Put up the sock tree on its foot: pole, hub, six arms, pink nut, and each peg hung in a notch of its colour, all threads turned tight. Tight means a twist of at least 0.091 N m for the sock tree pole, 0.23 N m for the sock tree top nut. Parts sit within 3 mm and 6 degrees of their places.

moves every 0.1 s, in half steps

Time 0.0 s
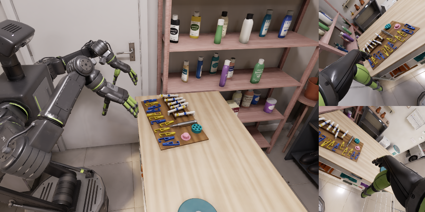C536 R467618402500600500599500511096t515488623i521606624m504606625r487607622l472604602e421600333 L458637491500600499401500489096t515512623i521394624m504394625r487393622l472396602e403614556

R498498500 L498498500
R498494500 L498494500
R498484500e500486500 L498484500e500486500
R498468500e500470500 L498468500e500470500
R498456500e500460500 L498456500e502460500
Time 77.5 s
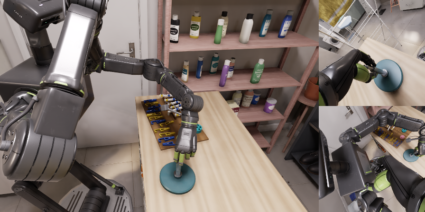C536 R441556385418556512551560561049t515515624i521579625m504579625r488580622l473582610e455561305 L525655377501600500530500595012t518468624i524441625m506442625r490457556l478458551e497603466

L498498502500554500500
L496496503500554500500t496485495
L496498503500554502500
L496496503500550502500
L494496503502544500500
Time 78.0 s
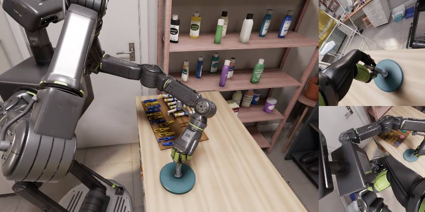C536 R441556385418556512551560561049t515515624i521579625m504579625r488580622l473582610e455561305 L525655377500600499571500571012t519468624i524439626m506443625r490457556l478458551e495603450

L494496503502530500500
L494496503502514502500t493486495i498510497m501504498
hold
L494496503500502500500
hold
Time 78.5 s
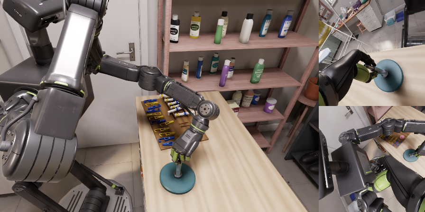C536 R441556385418556512551560561049t515515624i521579625m504579625r488580622l473582610e455561305 L525655377500600500577500564012t519468624i523439626m506443625r490457556l478458551e493602443

L496498503500500500500
Lt491486495i499510497m500504498
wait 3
Lt494491497i499506498m500502499
Lt499498500i500501500m500501500
Lt500502500i500498500m500498500
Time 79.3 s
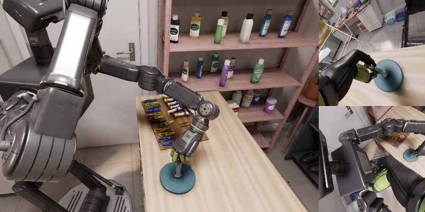C536 R441556385418556512551560561049t515515624i521579625m504579625r488580622l473582610e455561305 L525655377500600500577500564013t518469624i524439626m506442625r490457556l478458551e493602442

Lt500503500i500496500m500496500
Lt499506500i500492500m500490500r500500501l500500501
Lt498520500i499481500m500477500r500502504l501502503
L497496505t498524500i499476499m500474500r500501503l501503504
Lt498518500r500502506l500501503
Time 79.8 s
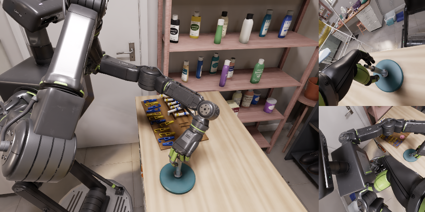C536 R441556385418556512551560561049t515515624i521579625m504579625r488580622l473582610e455561305 L525655377500600500577500564040t517481625i524426626m506426626r490458558l478459553e493601442

Ll500501502
L496498503t499502500i500498500r500500504l500500502
Lr500500502
Lr500500502l500500502
Lr500500502
Lr500500502l500500502
L496492503
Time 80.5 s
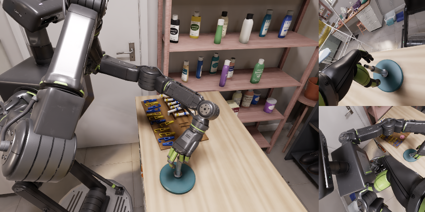C536 R441556385418556512551560561049t515515624i521579625m504579625r488580622l473582610e455561305 L525655377500600500577500564067t515494624i523412625m506412625r490459565l478460558e493601442

L496476503
L496460503l501500501
L497446505
L500436510500498500500
L507434525500494500500e509466525
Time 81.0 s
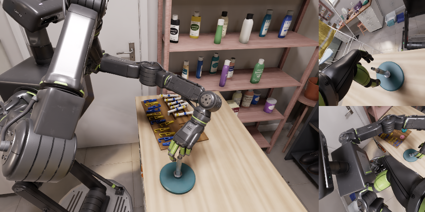C536 R441556385418556512551560561049t515515624i521579625m504579625r488580622l473582610e455561305 L525644378500600500577500564067t515494625i523412625m506412625r490459566l479460559e495596445

L516444550500490500500e515468546
L527472578500486498500e516488572
L537500597500480498500e511502589
L540518602500474498500
L538526599500472498500
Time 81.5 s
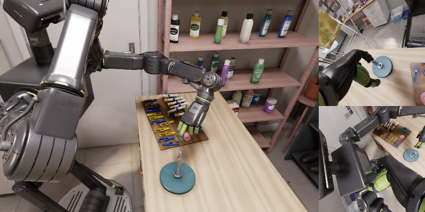C536 R441556385418556512551560561049t515515624i521579625m504579625r488580622l473582610e455561305 L533638396501600500567499574067t515494625i523412625m506412625r490459566l479460559e498594466

L537534597500468498500
L537540595502466498500
L536542591500464498500e484518572
L533544587500462500500
L533548585500462502500
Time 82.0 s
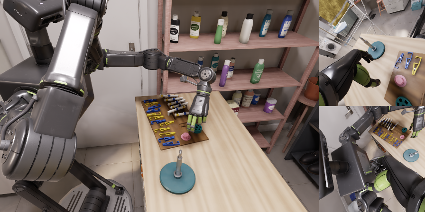C536 R441556385418556512551560561049t515515624i521579625m504579625r488580622l473582610e455561305 L545650424502600501536498593067t515494625i523412625m506412625r490459566l479460559e494600488

L533550583498464502500
L534552583498464502500
L534556581500464502500
L529558574500468500500
L522558561500474500500e491520508
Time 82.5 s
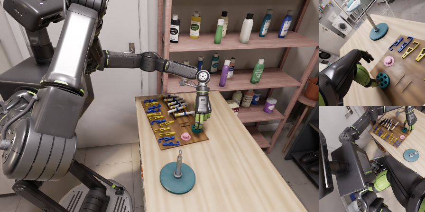C536 R441556385418556512551560561049t515515624i521579625m504579625r488580622l473582610e455561305 L555666446500600500503500600067t515494625i523412625m506412625r490459566l479460559e489608497

L514548538500484500500
L505534515500492500500
L500514502
hold
hold
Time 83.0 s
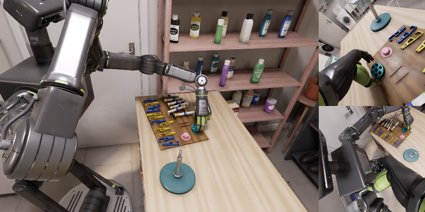C536 R441556385418556512551561561049t515515624i521579625m504579625r488580622l473582610e455561305 L557674452499600500495500600067t515494625i523412625m506412625r490459566l479460559e489610497

hold
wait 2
L498498498
L497498496
hold
hold
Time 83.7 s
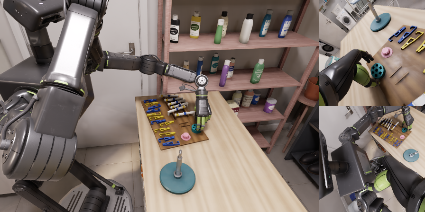C536 R441556385418556512551561561049t515515624i521579625m504579625r488580622l473582610e455561305 L557674451499600500495500600067t515494625i523412625m506412625r490459566l479460559e489610496

L496506499
L494516499502500498500
L496520499
L498518500
L498518500
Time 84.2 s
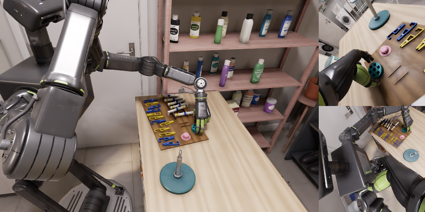C536 R441556385418556512551561561049t515515624i521579625m504579625r488580622l473582610e455561305 L557679451500600500495500600067t515494625i523412625m506412625r490459566l479460559e489612496

L496514499
L496506499
L498500500
hold
hold
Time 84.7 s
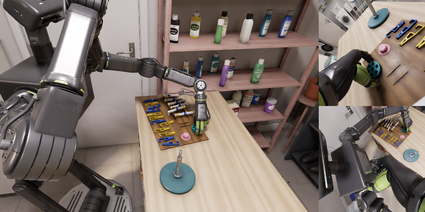C536 R441556385418556512551560561049t515515624i521579625m504579625r488580622l473582610e455561305 L557681451500600500495500600067t515494625i523412625m506412625r490459566l479460559e489614495

Lt500495500i500505500m500505500
hold
Li500505500m500505500
Lt500496500i500505500m500505500
Lt500496500i500505500m500505500
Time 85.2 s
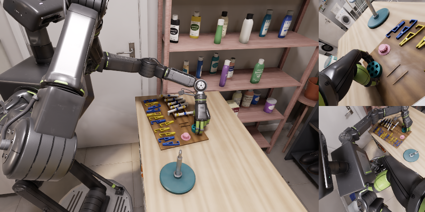C536 R441556385418556512551561561049t515515624i521579625m504579625r488580622l473582610e455561305 L557681451500600500495500600055t515489625i523419625m506419625r490459566l479460559e489614495

Lt500496500i500505500m500505500
Lt500501500i500505500m500505500
Lt500497500i500501500m500501500
Lt500490499i500502500m500502499r500500498l500500499
Lt501483498i500504499m500504498r500500497l500500497
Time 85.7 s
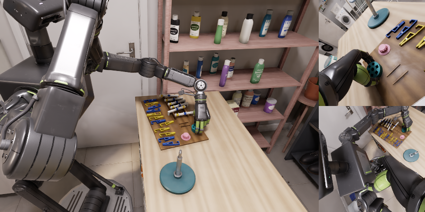C536 R441556385418556512551561561049t515515624i521579625m504579625r488580622l473582610e455561305 L557681451500600500495500600051t515487624i524421626m506421625r490459565l479460559e489614495

L496494499i500506499m500506498
L496480499t501485498i499509499m500509498r500500497
L497464496m500509499r500500497l501499498
L492444481l501499498
L483430465m500508499r500500497l501499498
